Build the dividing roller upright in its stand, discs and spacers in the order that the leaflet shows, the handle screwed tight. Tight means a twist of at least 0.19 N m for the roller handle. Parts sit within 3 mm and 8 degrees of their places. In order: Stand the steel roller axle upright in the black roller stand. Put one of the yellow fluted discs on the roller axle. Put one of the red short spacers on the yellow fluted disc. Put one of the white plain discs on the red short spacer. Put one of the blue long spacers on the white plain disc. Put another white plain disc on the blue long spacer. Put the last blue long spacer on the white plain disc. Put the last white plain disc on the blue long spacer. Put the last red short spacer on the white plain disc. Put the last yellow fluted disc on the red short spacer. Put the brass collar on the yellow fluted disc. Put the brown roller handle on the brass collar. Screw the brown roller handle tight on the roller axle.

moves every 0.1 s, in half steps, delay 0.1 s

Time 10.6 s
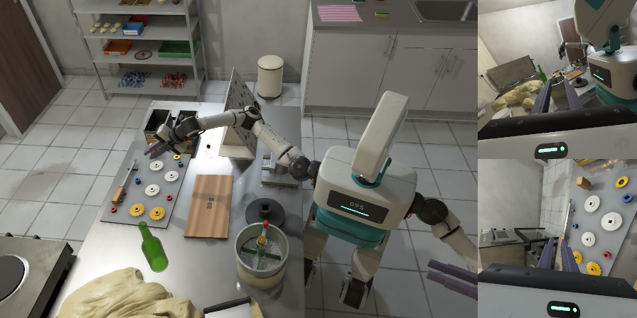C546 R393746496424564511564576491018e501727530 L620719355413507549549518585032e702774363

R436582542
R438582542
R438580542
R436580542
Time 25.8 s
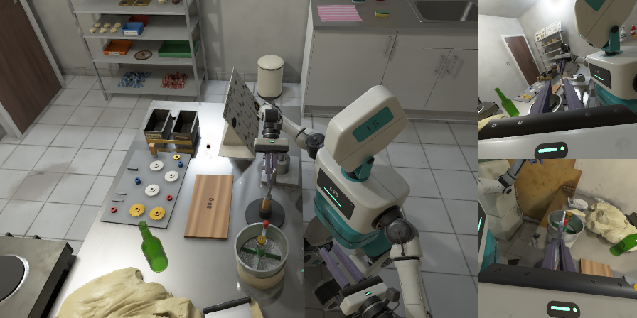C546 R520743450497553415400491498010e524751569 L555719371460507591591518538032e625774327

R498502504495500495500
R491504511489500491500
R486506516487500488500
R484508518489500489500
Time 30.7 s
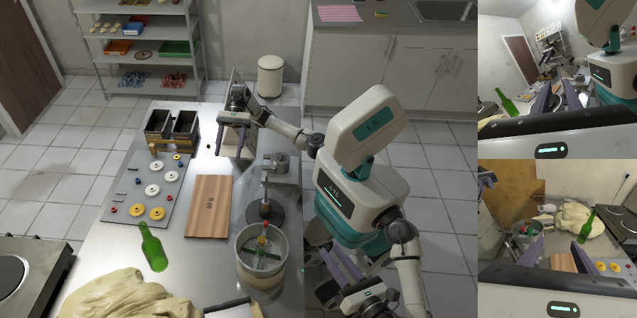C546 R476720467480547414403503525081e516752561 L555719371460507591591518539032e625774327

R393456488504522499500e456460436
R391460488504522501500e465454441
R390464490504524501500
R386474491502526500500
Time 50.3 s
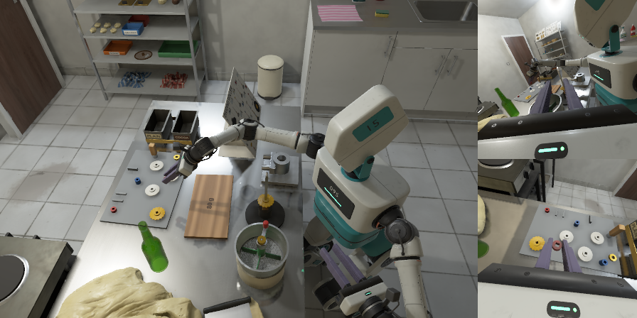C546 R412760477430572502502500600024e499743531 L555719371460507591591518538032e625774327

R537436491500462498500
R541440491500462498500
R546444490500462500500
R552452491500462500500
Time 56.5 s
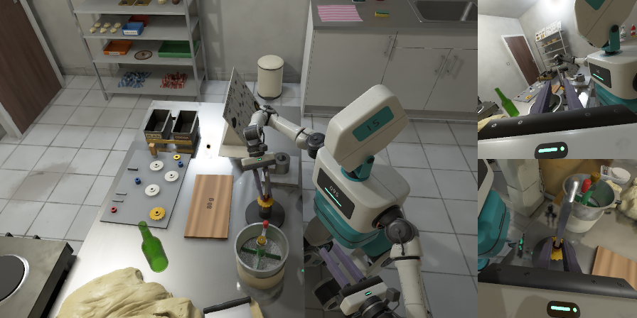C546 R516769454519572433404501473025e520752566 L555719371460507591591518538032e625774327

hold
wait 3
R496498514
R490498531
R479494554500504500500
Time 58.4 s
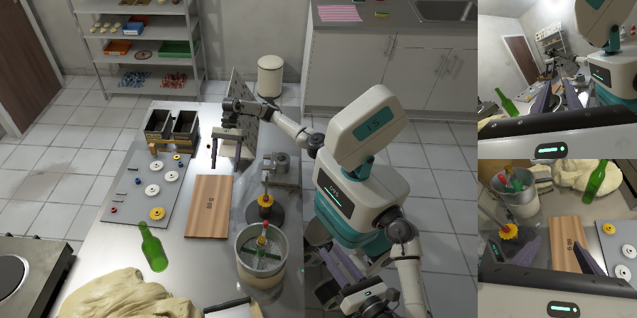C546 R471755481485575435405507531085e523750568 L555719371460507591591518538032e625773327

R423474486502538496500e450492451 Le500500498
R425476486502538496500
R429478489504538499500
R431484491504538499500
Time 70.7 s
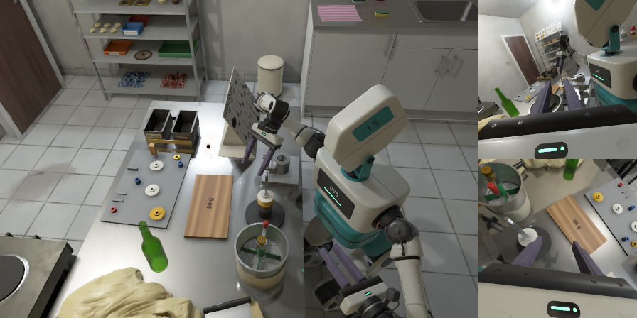C546 R499748478460586468434497575074e520731562 L555719371460507591591518538032e625773327

R398502541501538506500
R394506537501540508500
R395512535501540508500
R395514533501538508500
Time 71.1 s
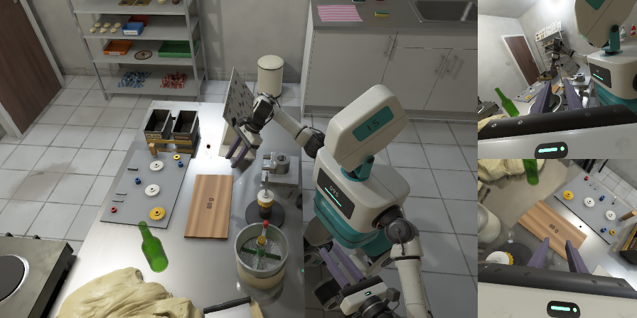C546 R477749486449584481458495591043e519732562 L555719371460507591591518538032e626773327

R391516532501538508500
R391520530501540508500
R395522529501540508500
R399522529501538508500e478494471
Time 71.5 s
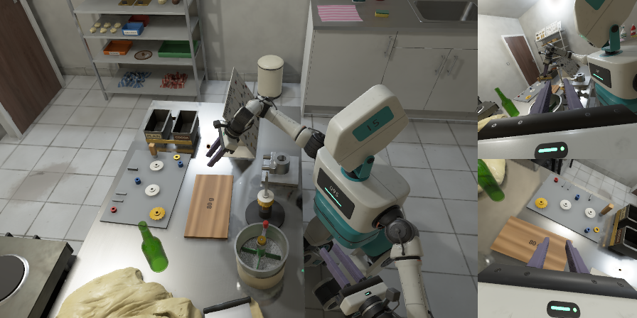C546 R454752492443582497486493599043e515733558 L555719371460507591591518539032e626773327

R405524530501538508500e480494471
R411524531501538508500
R417526534501538508500
R423528534501538508500
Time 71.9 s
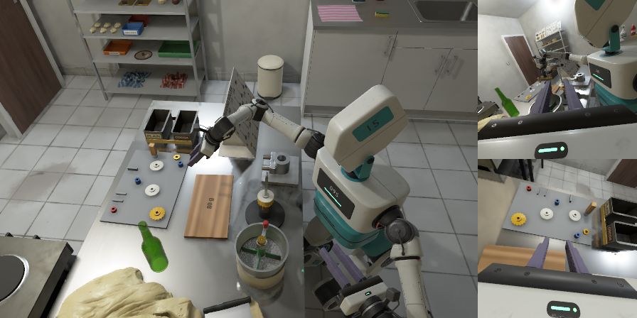C546 R434758499441580515515493599043e510732550 L555719371460507591591518539032e625773327

R431532533501538508500
R437534534501538508500
R445536537501538508500
R453538538501536508500
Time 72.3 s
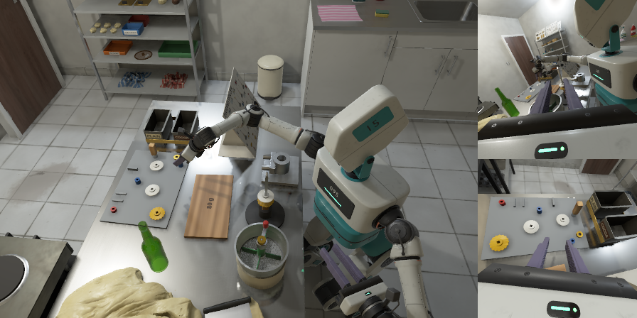C546 R420764506444577531543494590043e505733542 L555719371460507591591518539032e625773327

R465542540501536508500
R475546541501538508500
R486548543501538508500
R498550544501536506500
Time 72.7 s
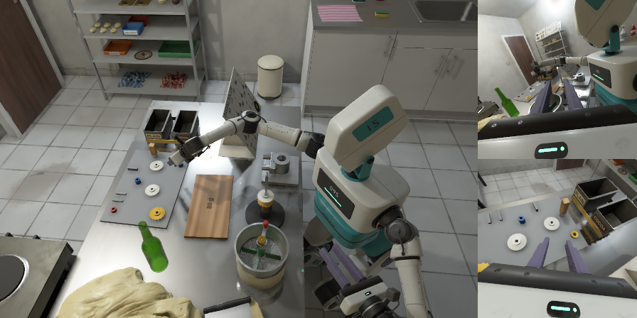C546 R413774515452574546567497575043e501736534 L555719371460507591591518538032e625773327

R512552544501534506500
R523552541501532506500
R522538531499522504500
R516522518500512502500
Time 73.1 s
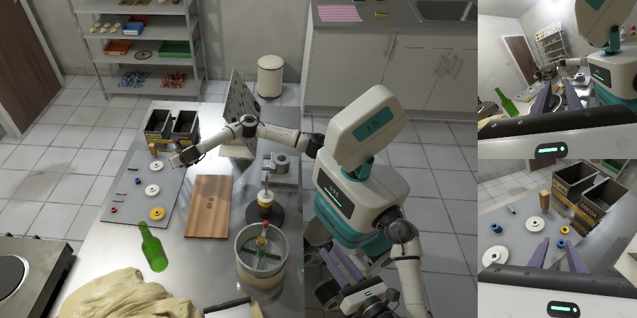C546 R416785525461572558583500556043e500741533 L555719371460507591591518538032e625773327

R509510509500508500500
R503506504
hold
R502500500
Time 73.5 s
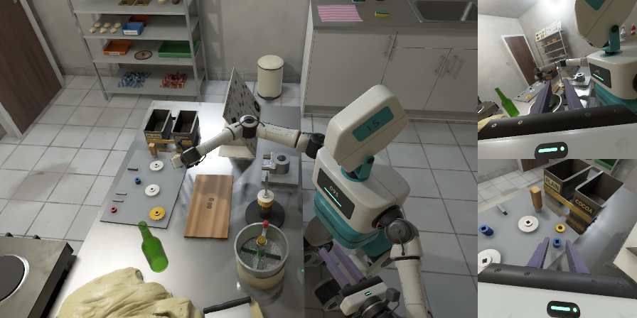C546 R417787526464572559586500552043e500742534 L555719371460507591591518538032e625773327

hold
R500500500
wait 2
R498508504
R495518509
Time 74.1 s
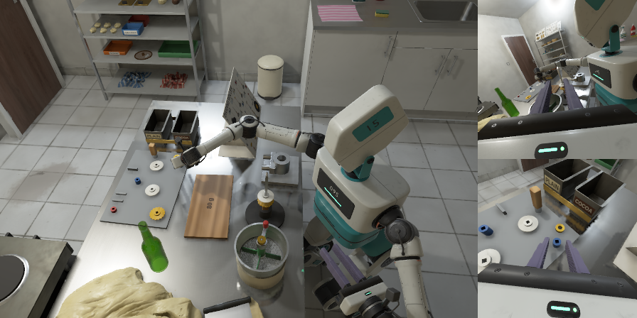C546 R418787526464572559585500552043e500742534 L555719371460507591591518538032e625773327

R490530515
R488538519
R490534517
R494522511
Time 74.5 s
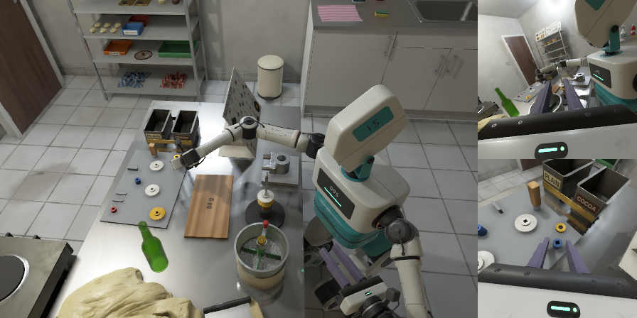C546 R416793529464572559586500552043e500745535 L555719371460507591591518538032e625773327

R498510504
hold
R500500500
R500500500500500500460
R500500500500500500460
R500500500500500500460
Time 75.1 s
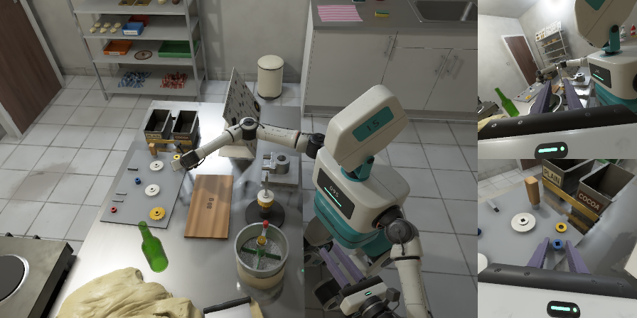C546 R415796531464572559586500552043e500746535 L555719371460507591591518538032e625773327

hold
hold
R500500500500500500475
hold
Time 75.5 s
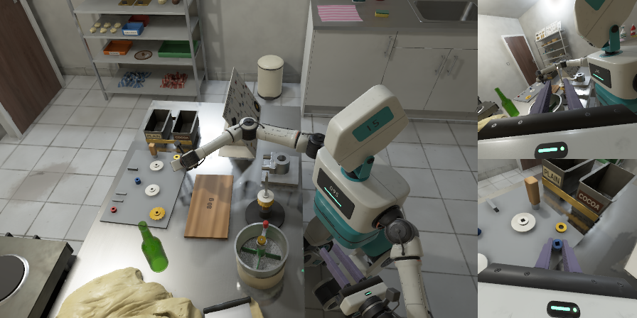C546 R415796531464572559586500552024e500746535 L555719371460507591591518538032e625773327

hold
R500492498500498500500
R498478498500492500500e503484508
R498456498500484500500
R499432496500476500500
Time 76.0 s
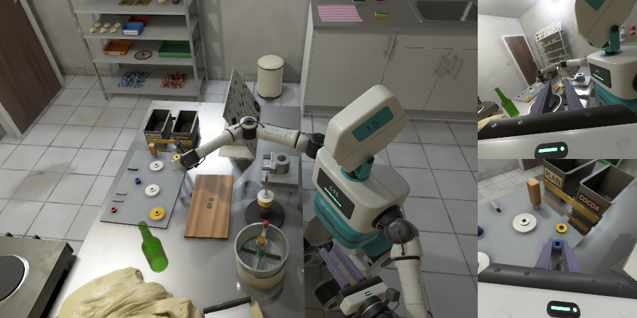C546 R415794531462572559584500554024e500744536 L555719371460507591591518538032e625773327

R501414494500470500500
R503406492500466500500
R507408489500462500500
R512412487500462500500
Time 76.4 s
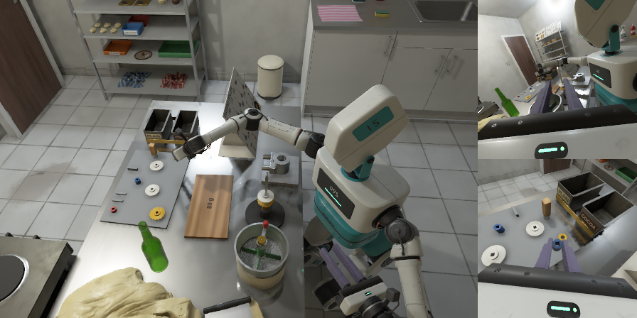C546 R415776529450572549570500571024e505739545 L555719371460507591591518538032e625773327

R516416484500464500500
R521422480500464500500
R527428477500462500500
R531432476500462500500
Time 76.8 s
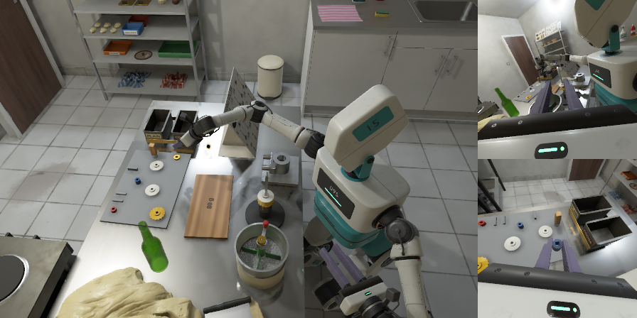C546 R418758526439572533547500588024e510735553 L555719371460507591591518538032e625773327

R536438474500464500500
R540444471500464498500
R547450468500462498500e525488523
R553454464500462500500e525492523
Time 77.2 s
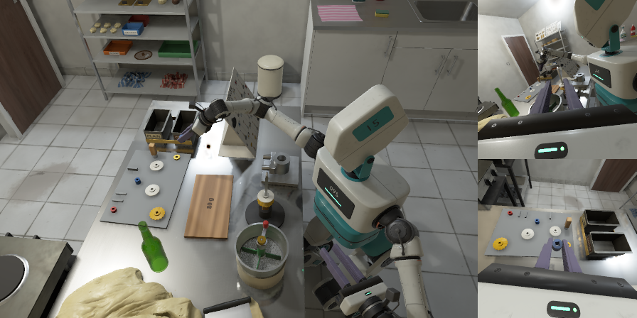C546 R426744520432572514520500598024e515734559 L555719371460507591591518538032e625773327

R559460463500464500500
R563468462500464498500
R568474456498462498500
R574480455498462498500
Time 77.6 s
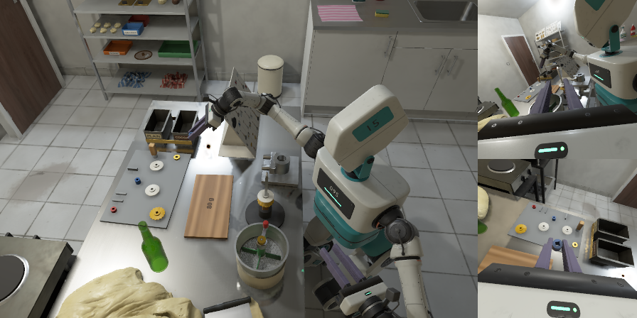C546 R439735512430572495492499600024e520733564 L555719371460507591591518538032e625773327

R579484452500462498500
R583488450500462498500
R583490448500462498500
R583490448498462498500
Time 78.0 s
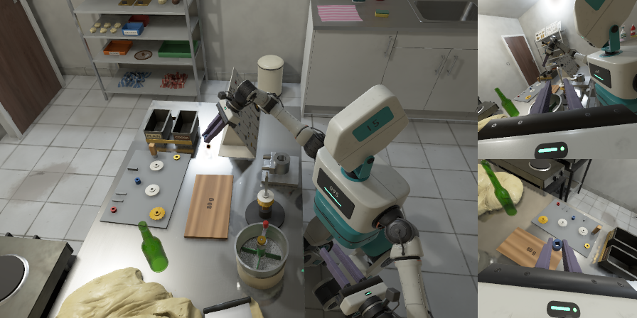C546 R457731502435572475464499593024e524735567 L555719371460507591591518538032e625773327

R586490446498462498500
R586492446500462498500
R584492446500462498500
R582492444498462498500e504490501
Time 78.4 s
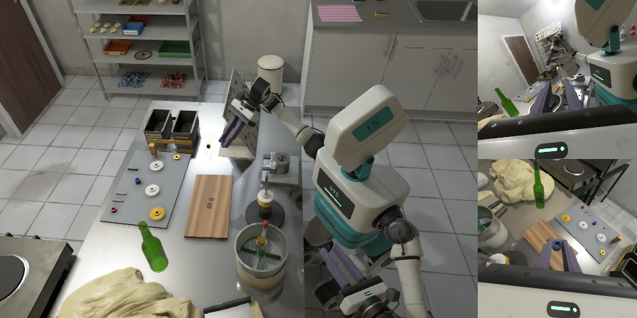C546 R476729491445572458439499579024e526736569 L555719371460507591591518538032e625773327

R582492442498462498500
R584492442500462498500
R582492442500462498500
R580492440498462498500
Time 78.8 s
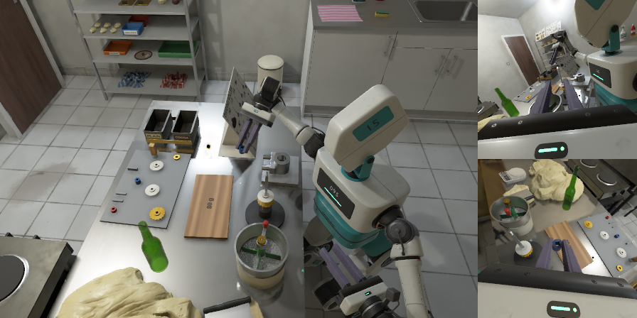C546 R494727479459572444419499559024e526733568 L555719371460507591591518538032e626773327

R578494441498462498500
R574494445500464500500
R558496455500472500500
R538498473498482498500e497488492
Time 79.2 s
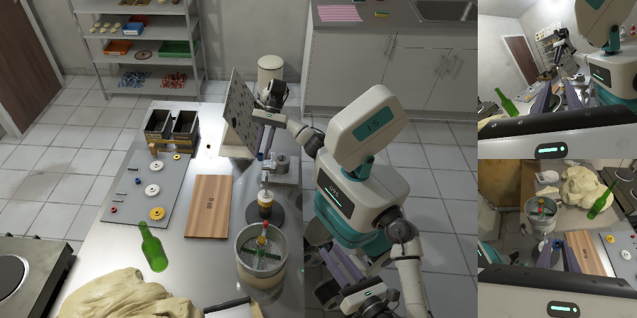C546 R512725467476572435406499534024e522729564 L555719371460507591591518538032e626773327

R520498486498490498500
R509498493
R503500494500498500500
hold
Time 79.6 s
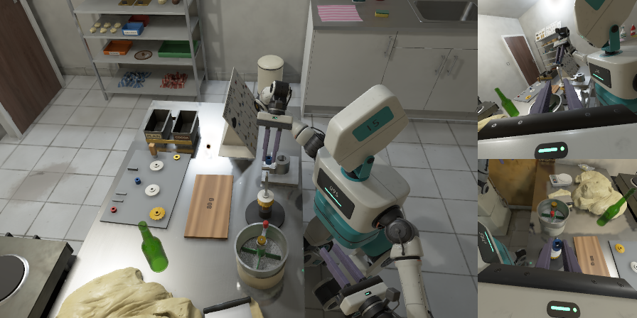C546 R517725463482572433403500525024e522728563 L555719371460507591591518538032e625773327

R500500500
hold
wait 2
R497500490
R493500477
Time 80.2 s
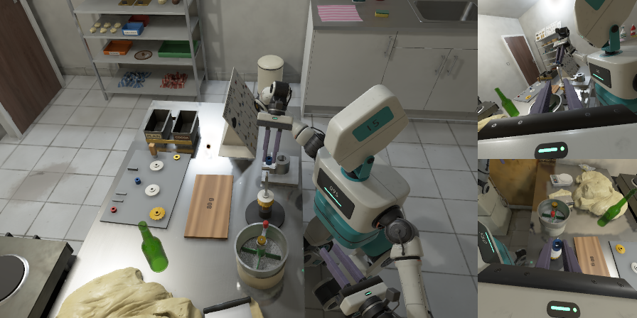C546 R517725463483572433403500525024e521728563 L555719371460507591591518538032e625773327

R490502464
R489502458500502502500
R492506469500502502500
R496512485
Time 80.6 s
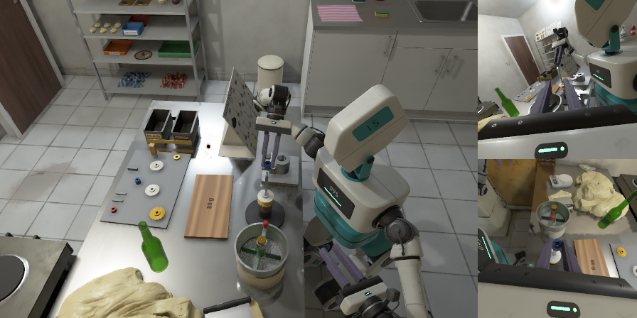C546 R516725456482572433403500525024e518724558 L555719371460507591591518538032e625773327

R498514498
R500516500
R500516500
R500514500
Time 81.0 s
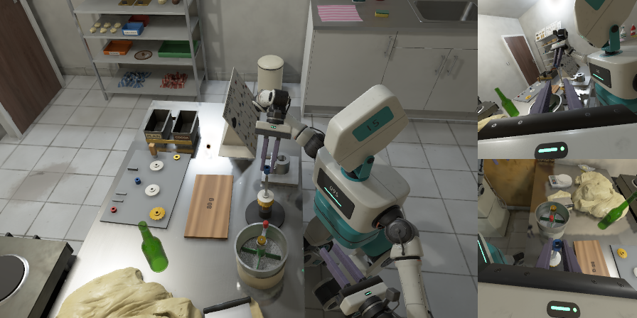C546 R515728454482572433403499526024e518725558 L555719371460507591591518538032e625773327

hold
hold
hold
R500510500
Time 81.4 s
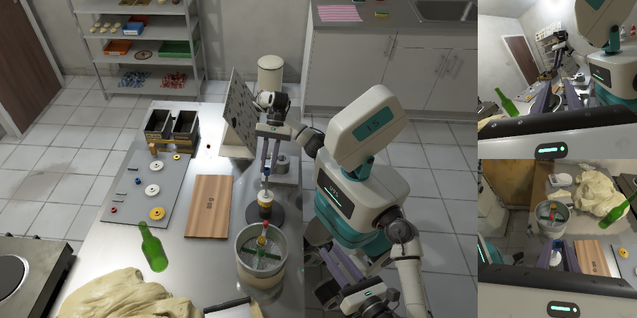C546 R515730454482572433403499526024e518726559 L555719371460507591591518538032e625773327

R500524500
R500546502
R500566502
R500582500
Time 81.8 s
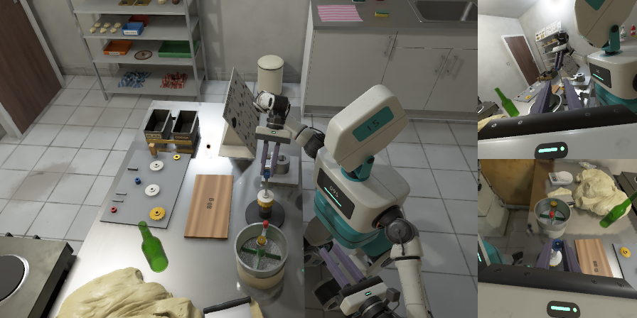C546 R515736454482572433403499526024e519729561 L555719371460507591591518538032e625773327

R500588500
R500584500
R500574500
R500552500
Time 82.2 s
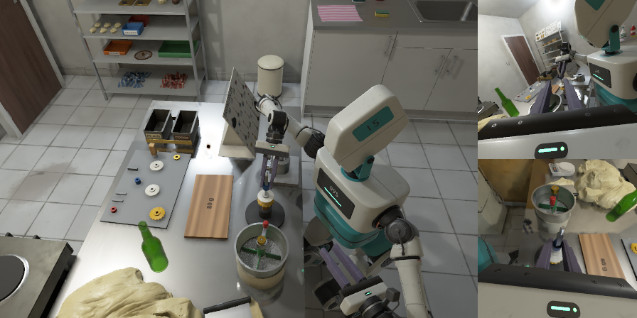C546 R515754454482572433403499526024e522738567 L555719371460507591591518538032e625773327

R500532502500500500513
R500514500
hold
hold
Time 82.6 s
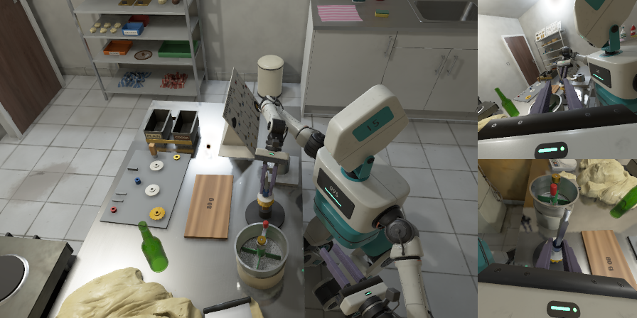C546 R515762454482572433403499526024e525741569 L555719371460507591591518538032e625773327

hold
hold
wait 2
R504494515
R506486531
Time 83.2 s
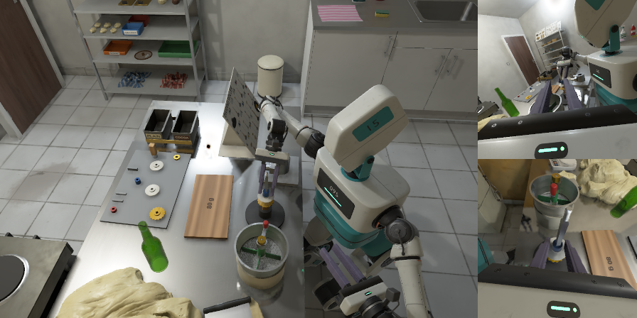C546 R515762454482572433403499526037e525741569 L555719371460507591591518538032e625773327

R509472556500502500500
R506460577500506500500
R495450588500510500500
R478444590502514498540
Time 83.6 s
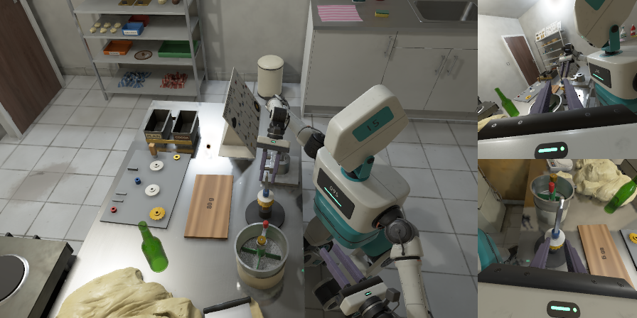C546 R516755468479572433404499529037e534745576 L555719371460507591591518538032e625773327

R455442583502522498540
R433442570502528500540
R413446551502534500540
R399450535500538500540
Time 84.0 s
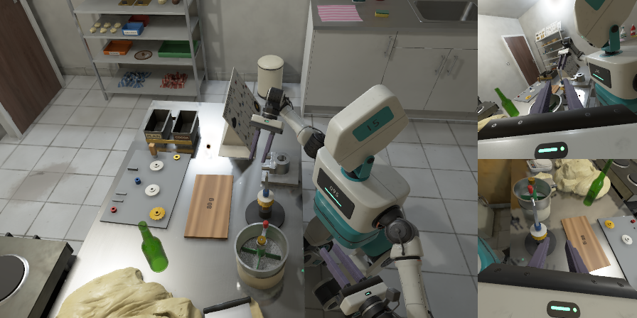C546 R505742484468572438411499545053e539747578 L555719371460507591591518538032e625773327

R391456520500538500522
R386460509500538500500e450462465
R383466501500540500500e453456462
R383472497502540502500
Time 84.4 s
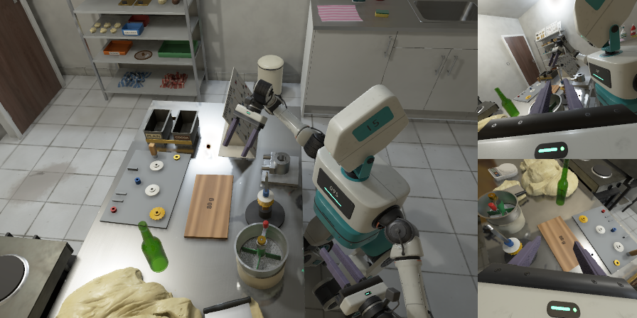C546 R481733488454572449426501568085e529741572 L555719371460507591591518539032e626773327

R382484495502540502500
R380496495500540502500
R381510497499538504500
R383522499499538504500
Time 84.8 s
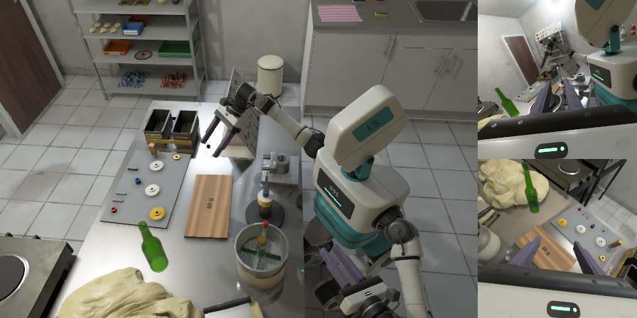C546 R456731487441573464449500586085e519733562 L555719371460507591591518539032e625773327

R387536500500536502500
R393548500500534502500e471492462
R399558501499532504500
R405564504499530504500
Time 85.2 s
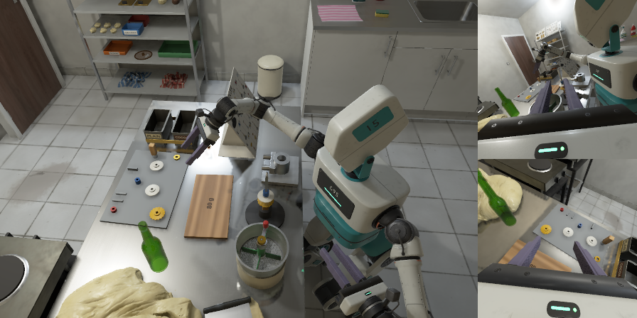C546 R433739487434573481472500596085e512731553 L555719371460507591591518539032e625773327

R411574505500528502500
R415580505502526502500
R421584504502526502500
R425588504500524502500
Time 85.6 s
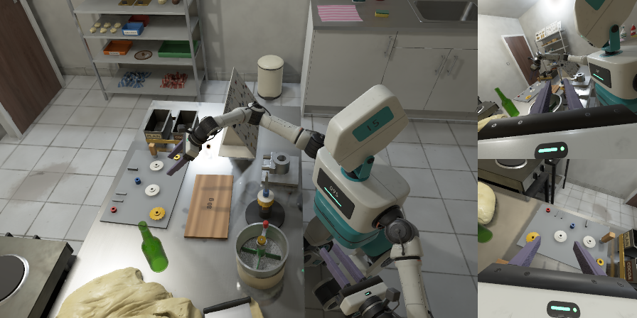C546 R414755488432573495492500600085e506733545 L555719371460507591591518539032e626773327

R429590505500522502500
R432592507500520502500
R439590504500518502500
R447584505502514502500
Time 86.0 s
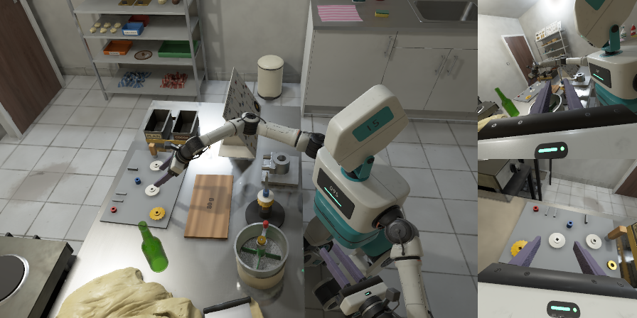C546 R399775489432573506509500600085e501739535 L555719371460507591591518539032e626773327

R463560503502510502500
R480536501500506502500
R490518499
R494510499500502502500
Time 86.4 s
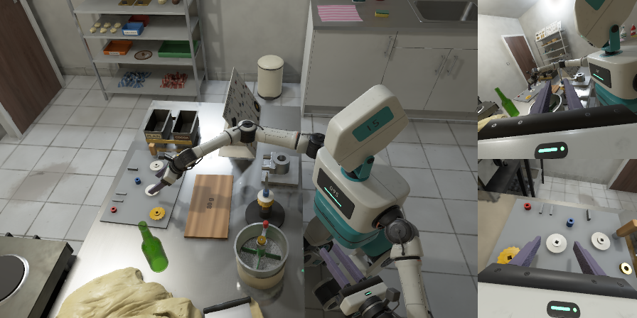C546 R392786490432572510515500599085e498744528 L555719371460507591591518538032e626773327

R496504499
hold
hold
R496508501
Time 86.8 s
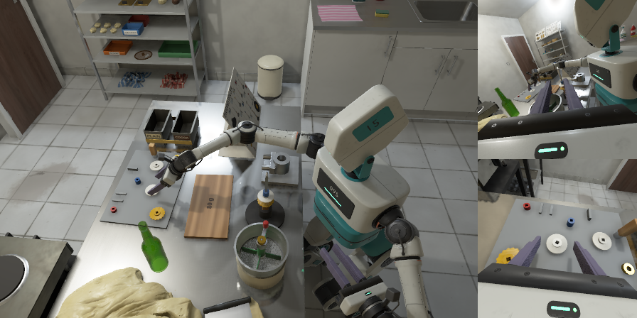C546 R392787489431572511516500599085e498744527 L555719371460507591591518538032e625773327

R490518503
R481532504
R475540503500502500500
R480534501
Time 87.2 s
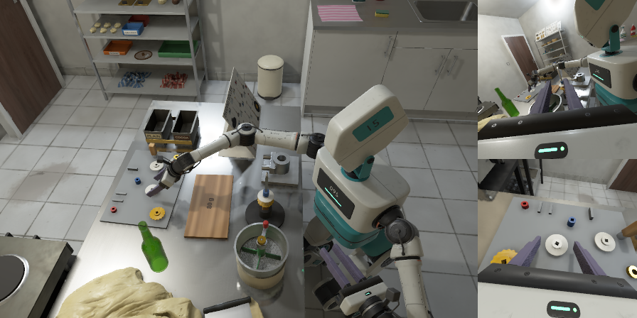C546 R389792490432572511516500599085e497746526 L555719371460507591591518538032e625773327

R488520502
R494510503
hold
hold
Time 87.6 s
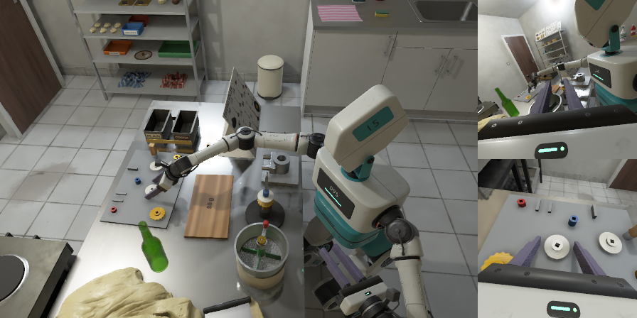C546 R386796491432572512517500599085e496748522 L555719371460507591591518538032e625773327

R500498498500500500460
R500500500500502500460
R500500500500500500460
hold
hold
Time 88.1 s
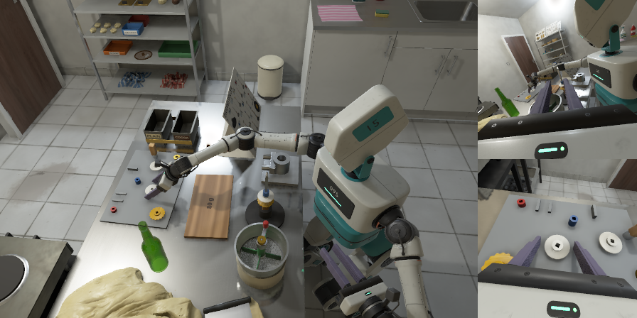C546 R386796490431572512517500598085e496749522 L555719371460507591591518538032e625773327

R500500500500500500460
R500498500500500500490
R500486498500498500490
R502468496500492500490
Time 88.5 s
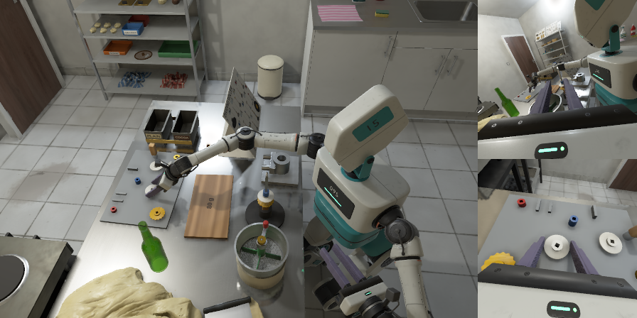C546 R386796490432572511517500599065e496749522 L555719371460507591591518538032e625773327

R507442493500482500500
R515420490500474500500e511462538
R529412480500468500500
R538414473500464500500
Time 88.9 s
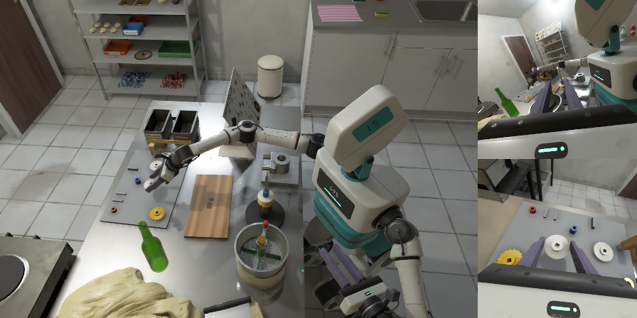C546 R388782488430572501502500600065e498743527 L555719371460507591591518538032e625773327

R546420470500464498500
R552426468500464498500
R559434465500462500500
R563440464498462500500
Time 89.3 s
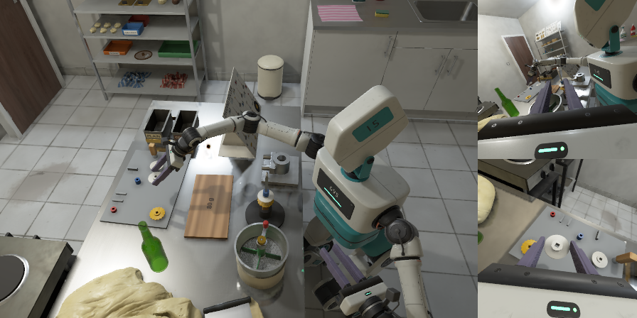C546 R399764482433572482474500597065e501738537 L555719371460507591591518538032e625773327

R565442462498462498500
R570446461500462498500
R572450459500462498500
R574452459500462500500
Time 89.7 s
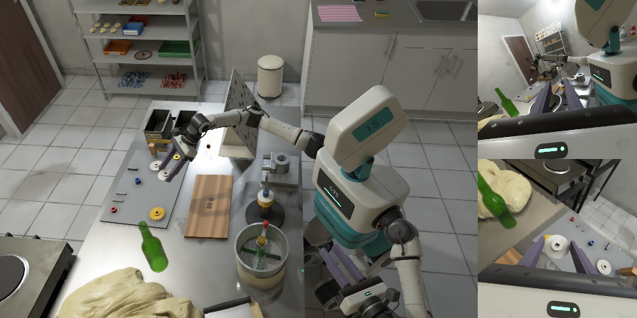C546 R414752474440572464448500585065e505736543 L555719371460507591591518538032e625773327

R576454459500464500500
R580456460500464498500
R580460460500462498500
R582460462500462498500
